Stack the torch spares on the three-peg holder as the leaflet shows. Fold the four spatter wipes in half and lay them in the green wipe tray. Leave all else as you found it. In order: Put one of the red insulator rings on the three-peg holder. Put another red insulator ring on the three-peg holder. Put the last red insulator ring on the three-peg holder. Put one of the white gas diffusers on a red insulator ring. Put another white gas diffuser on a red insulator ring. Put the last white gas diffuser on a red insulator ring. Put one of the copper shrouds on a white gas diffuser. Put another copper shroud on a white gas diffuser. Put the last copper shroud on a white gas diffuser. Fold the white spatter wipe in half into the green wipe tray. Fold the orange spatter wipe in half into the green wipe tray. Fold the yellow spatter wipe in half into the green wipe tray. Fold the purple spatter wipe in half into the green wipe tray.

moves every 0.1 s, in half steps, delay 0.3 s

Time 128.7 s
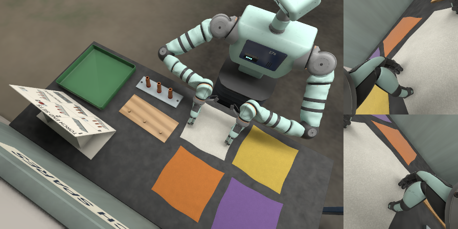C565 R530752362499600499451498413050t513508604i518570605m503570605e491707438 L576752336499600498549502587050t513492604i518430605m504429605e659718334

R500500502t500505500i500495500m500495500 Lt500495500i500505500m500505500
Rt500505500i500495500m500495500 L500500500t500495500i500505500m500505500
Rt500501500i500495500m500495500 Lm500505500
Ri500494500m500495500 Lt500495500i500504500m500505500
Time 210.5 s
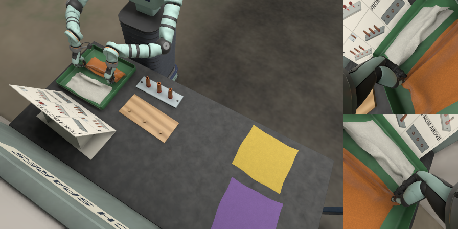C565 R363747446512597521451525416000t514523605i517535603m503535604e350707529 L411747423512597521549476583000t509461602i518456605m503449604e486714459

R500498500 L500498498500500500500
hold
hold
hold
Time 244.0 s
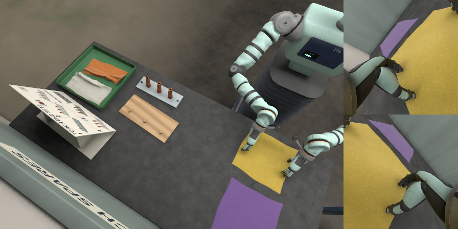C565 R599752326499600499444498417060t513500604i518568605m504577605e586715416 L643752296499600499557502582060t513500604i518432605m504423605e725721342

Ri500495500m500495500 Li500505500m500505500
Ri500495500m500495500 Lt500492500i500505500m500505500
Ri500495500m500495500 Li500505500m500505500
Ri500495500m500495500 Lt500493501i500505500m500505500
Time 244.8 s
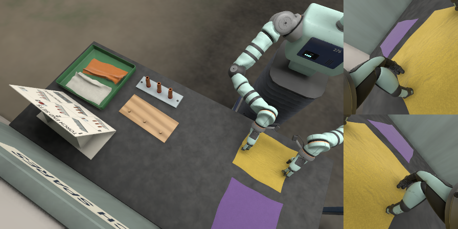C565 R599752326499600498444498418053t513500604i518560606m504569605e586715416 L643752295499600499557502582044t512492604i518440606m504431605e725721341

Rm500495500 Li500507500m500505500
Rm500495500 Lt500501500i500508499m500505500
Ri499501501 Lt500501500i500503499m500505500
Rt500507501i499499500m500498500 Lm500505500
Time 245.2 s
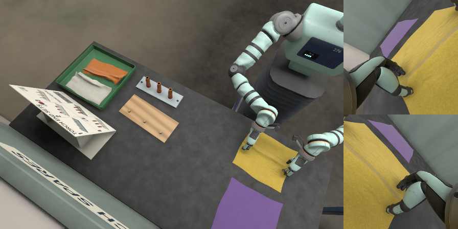C565 R599752326499600498444498418049t513500604i518559605m504565605e586715416 L643752295499600499557501582038t513491605i518444606m504436605e725721341

Rt501518500i499492498m500495498 Lm500505500
Rt501529498i500485496m500491498 Lm500505500
Rt502532496i500485495m500490497 Lm500505500
Rt502530495i500487496m500492498 Lm500505500
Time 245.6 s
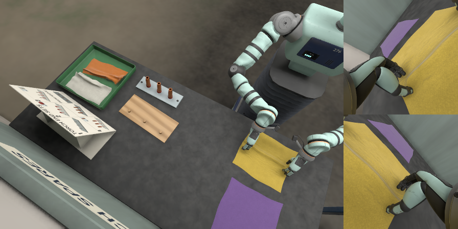C565 R599752326499600498444498417048t513501604i517558605m504564606e586715416 L643752295499600499557502582033t513490605i518446606m504442605e725721341

Rt502523493i499489496m500490498 Lm500505500
Rt501515495i499490498m500490499 Lm500506500
Ri499490497m500491499 Lm500504500
Rt501514495i500488497m500493499 Lt501487498i500506498m500504498
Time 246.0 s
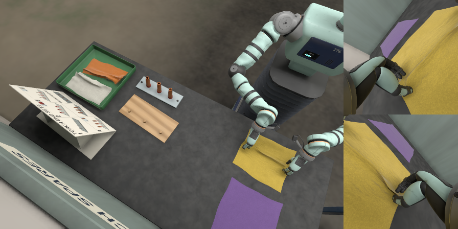C565 R599753326499600499444498417006t514529602i517542601m504553603e586715416 L643752295499600499557502582030t513490605i518447605m504447606e725721341

Rt502516494i500487496m500493499 Lt501476496i499512496m500507497
Rt503517493i501486495m500494499 Lt502468492i499517493m500510495
Rt503519492i500484493m500495499 Li499515494m500509496
Rt502520492i498483492m501494499 Lt502482494i499512496m500507498
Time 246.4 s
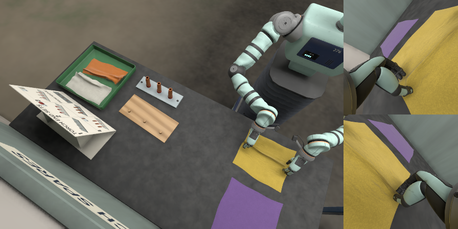C565 R599753326499600498444498417001t513529602i515540603m504544602e586715416 L643752295499600498557502582026t513488604i518450605m504449605e725721341

Rt502521491 Lt501485495i499511496m500506499
Rt502522491i497483491m501495499 Lt502484494i499513495m501506499
Rt502524490m500495498 Lt502482493i501514495m501507498
Rm500494498 Lt503481492i500515494m501507497
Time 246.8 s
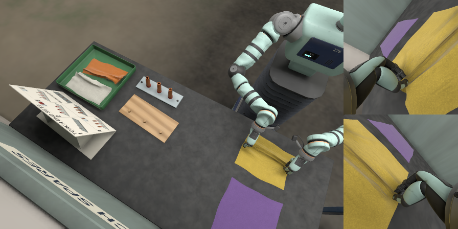C565 R599752326499600498444498418000t513528603i518539604m504540602e586715416 L643753295499600499557502582001t513471602i516458603m503457602e726721342

Rt502525490 Lt502480492i499516494m500508497
Rm499493497 Lt502478491i499516493m500508497
Lt502477491i498516492m500508497
Rt502526489i497483490 Lt502475490i498517491m501508496
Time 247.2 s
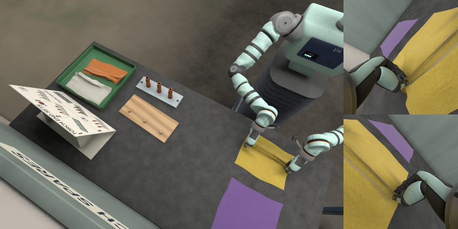C565 R599752326499600498444498418000t514528603i518538604m506539603e586715416 L643752295499600499557502582000t514472603i517460604m504460603e725721341

Lm500508496
Lm501509496
Lt502474489
Li497518490
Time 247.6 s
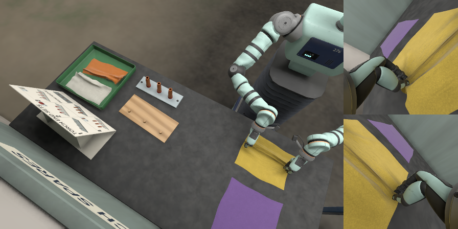C565 R599752326499600498444498417000t514528604i518539604m506539604e585715416 L643752295499600498556502582000t514473604i518461604m503462604e725721341

Lm502509496
hold
hold
Lt502473489m502508495
hold
hold
Lt502473488
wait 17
R502496502 L505502503
R502490502 L505496503
R502482502 L502486502
R500474502 L502476502
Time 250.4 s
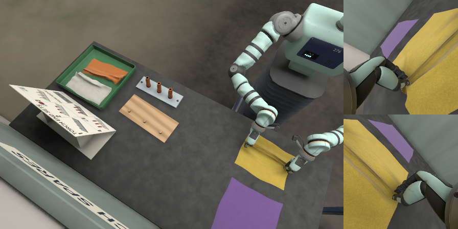C565 R599752326499600498444498417000t514528604i518539604m506539604e585715416 L643752295499600498557502582000t514472604i518460605m503463605e725721341

R500470502e493486493 L503470504
R503470504e493484493 L502470502
R502470502 L500470502
R500472502 L500472502
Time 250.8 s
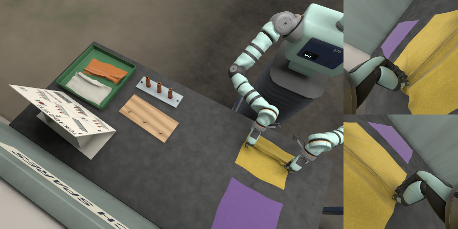C565 R599749326499600498444498417000t514528604i518539604m506539604e585714416 L643749295499600499557501582000t514472604i518460605m503463605e725720341

R500480502 L502478502
R500484502 L502484502
hold
hold
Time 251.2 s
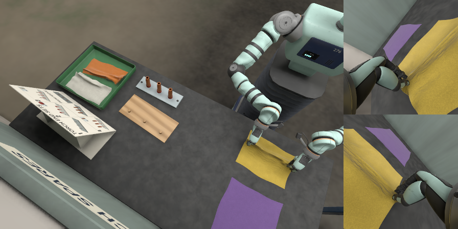C565 R599743326499600498444498417000t514528604i518539604m506539604e584712415 L643744295499600499556502583000t514472604i518460605m503463605e725719340

hold
hold
R500492502 L502492502
R500484502 L502484502
R502474502 L500474502
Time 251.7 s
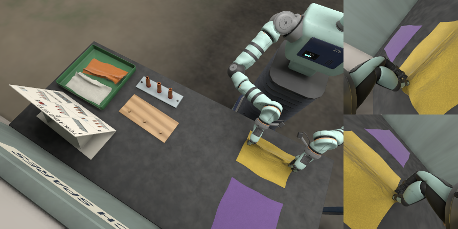C565 R599742326499600498444498417000t514528604i518539604m506539604e584711414 L643742295499600499556501582000t514472604i518460605m503463605e724718340

R502466502 L500466502
R500458502 L502458502
R500450502 L502452502e494480485
R500446502 L500448500
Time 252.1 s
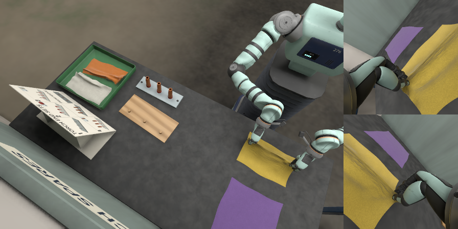C565 R599738326499600498444498418000t514528604i518539604m506539604e583710414 L643738295499600499556502583000t514472604i518460605m503463605e724718339

R500444500 L500446500
R499446496500498500500 L502444500500498500500
R497446494502496500500 L502446500
R497446492502496500500 L500446498500496500500
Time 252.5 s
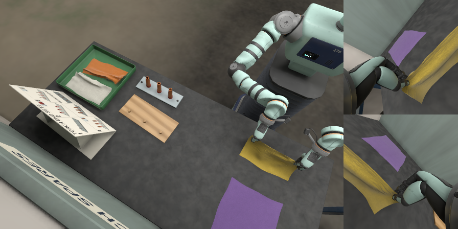C565 R599729326499600498444498417000t514528604i518539604m506539604e582707411 L643729295499600499556502583000t514472604i518460605m503463605e722714336

R497448492 L499446496
R497448490500496500500 L499446496502496500500
R495448491500494500500 L501448496502496498500
R497454492 L502456498500496498500
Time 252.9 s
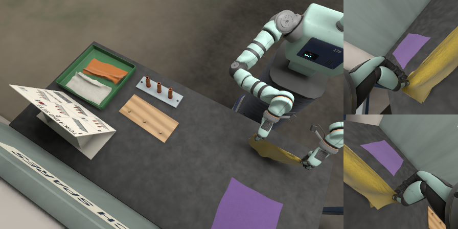C565 R598716324499600499446499416000t514528604i518539604m506539604e582701408 L643716294499600499555502584000t514472604i518460605m503463605e719709334

R497464494502498498500 L500464498500496500500
R499474496 L500472500
R500482498500498500500 L502482502
R500488500 L502490502
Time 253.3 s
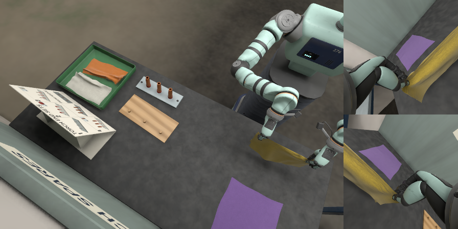C565 R597706321500600500448499415000t514528604i518539604m506539604e582695404 L643707293500600500552500585000t514472604i518460605m503463605e715703331

L502494502
hold
hold
hold
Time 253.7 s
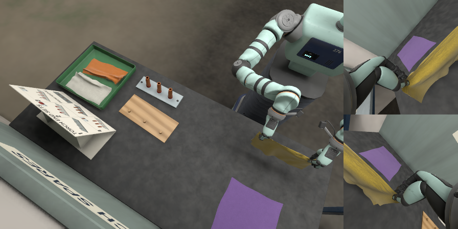C565 R596703320500600500449500414000t514528604i518539604m506539604e582692403 L643704293500600500552500586000t514472604i518460605m503463605e714701331

hold
hold
L504498501
hold
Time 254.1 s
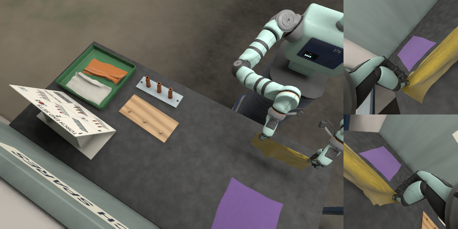C565 R596703320500600500449500414000t514528604i518539604m506539604e582692403 L643704293500600500552500586000t514472604i518460605m503463605e714701331

hold
hold
hold
hold
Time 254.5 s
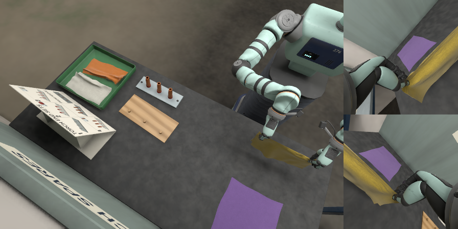C565 R596703320500600500449500414000t514528604i518539604m506539604e582692403 L643704293500600500552500586000t514472604i518460605m503463605e714701331

hold
hold
hold
hold
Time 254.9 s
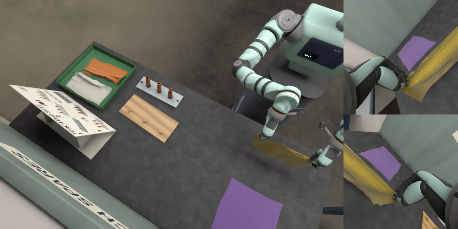C565 R596703320500600500449500414000t514528604i518539604m506539604e582692403 L643704293500600500552500586000t514472604i518460605m503463605e714701331

hold
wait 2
B500498500
B500494500
B501489500
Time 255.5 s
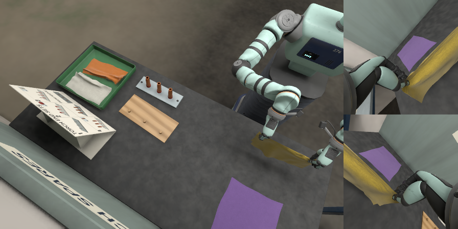C565 R596703320500600500449500414000t514528604i518539604m506539604e582692403 L643704293500600500552500586000t514472604i518460605m503463605e714701331

B501485500
B501480500
B501475500
B502471501
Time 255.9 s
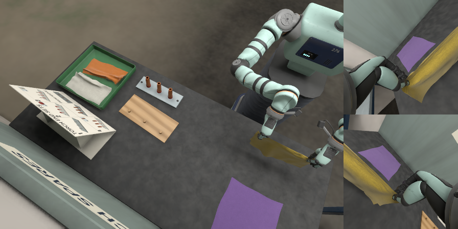C565 R594703322500600500449500414000t514528604i518539604m506539604e580692404 L641704294500600500552500586000t514472604i518460605m503463605e712701332

B502468501
B502464500
B502459500
B502455500
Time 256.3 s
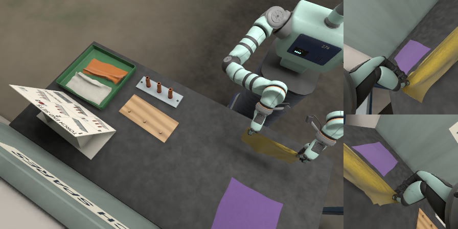C565 R583703327500600500449500414000t514528604i518539604m506539604e570692408 L630704299500600500551500586000t514472604i518460605m503463605e703701337

B502452501
B503449501
B503446500
B503443500
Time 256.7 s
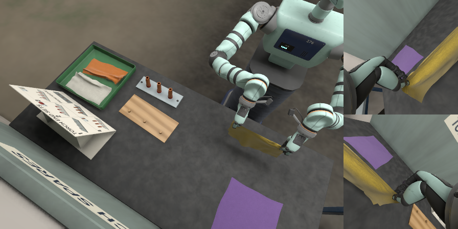C565 R567703335500600500449500414000t514528604i518539604m506539604e554692416 L613704307500600500551500586000t514472604i518460605m503463605e687701345

B503440501
B503437501
B503435500
B504433500
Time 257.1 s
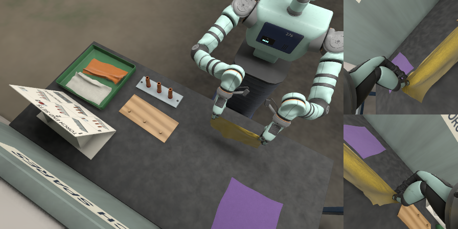C565 R545703346500600500449500414000t514528604i518539604m506539604e533692427 L591704318500600500551500586000t514472604i518460605m503463605e665701355

B504431501
B504430501
B504429501
B504428501
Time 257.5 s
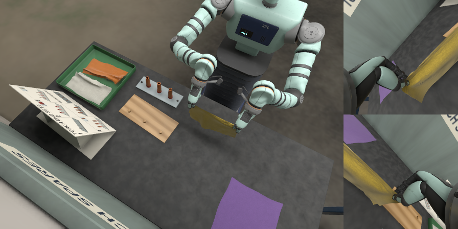C565 R519703359500600500449500414000t514528604i518539604m506539604e507692439 L565704331500600500551500586000t514472604i518460605m503463605e640701368

B503427501
L501496504 B503426500
B504426500
B504427501
